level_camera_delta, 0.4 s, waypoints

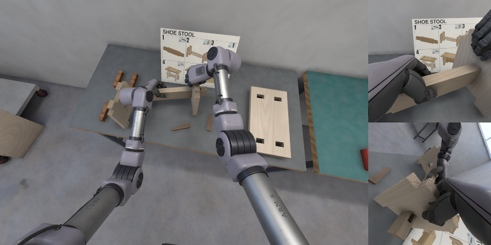R 52 631 452, -6 94 33, -99 -2 -12, 18, tips 15 29 124, 22 62 126, 5 62 125, -12 62 122, -31 61 109. L -104 694 440, 56 83 5, 6 2 -100, 22, tips 15 -27 124, 22 -64 125, 5 -64 125, -12 -63 122, -32 -64 109. Base. Camera 831, 0 93 36, 100 0 0

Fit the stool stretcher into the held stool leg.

R511511502500500507486t503531487i499481492m500492497r499498500l499499500 L506505502500500503486t504468487i499518494m500509496r500505499l497501500 B500500500
